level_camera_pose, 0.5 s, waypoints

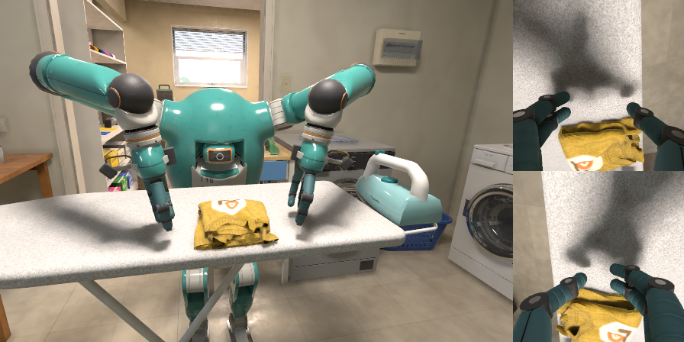R -172 246 514, 17 98 4, -39 3 92, 30, tips 0 -24 145, 12 23 146, -12 23 147. L 95 245 568, -18 98 -3, -5 -4 -100, 75, tips 0 47 145, 12 -46 147, -12 -46 147. Camera 1165, 1 28 96, 100 -2 0
R457562378517598504461503592030t500500500i500500500m500500500 L524561392482598497495496400075t500500500i500500500m500500500

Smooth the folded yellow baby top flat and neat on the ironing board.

R462564374511599502460502592030 L519564389487599498498498400076i500499500m500499500
